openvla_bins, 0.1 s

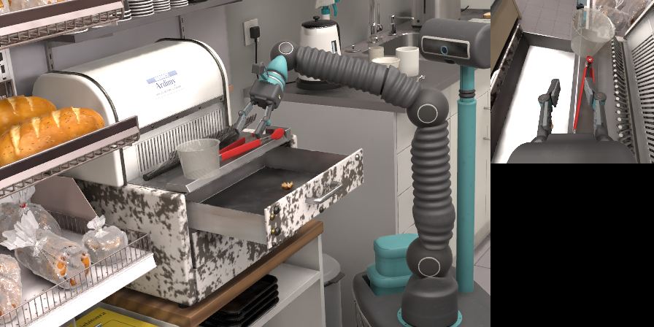R 9 -84 1989, -41 83 -38, -88 -24 41, 43. Camera 744, -8 -94 -32

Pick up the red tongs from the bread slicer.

125 127 131 127 135 128 115
